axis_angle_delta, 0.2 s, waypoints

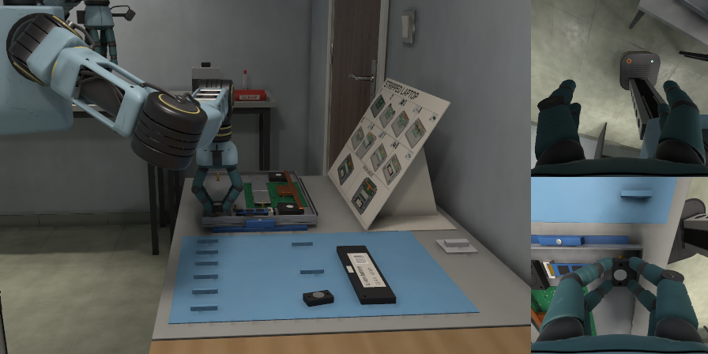R 375 -204 48, 0 0 -100, -93 36 0, 19, tips 19 -15 131, 19 19 131, -19 18 131, -19 -17 131. L 239 223 307, 0 0 -100, 0 -100 0, 112, tips 19 66 131, 19 -66 131, -19 -66 131, -19 66 131. Base. Camera -30 -1238 427, 43 86 -28, 90 -44 0

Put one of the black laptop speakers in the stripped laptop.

right position: 0.0 0.0 -0.8; gripper: 0.4; thumb: 0.0 1.0 -0.4; index: 0.0 -1.7 -0.6; middle: 0.0 -1.7 -0.7; ring: 0.0 1.6 -0.6
left position: 0.0 0.0 0.0; rotation: -0.81 -0.58 0.03 0.1
base: 0.0 0.0 0.0
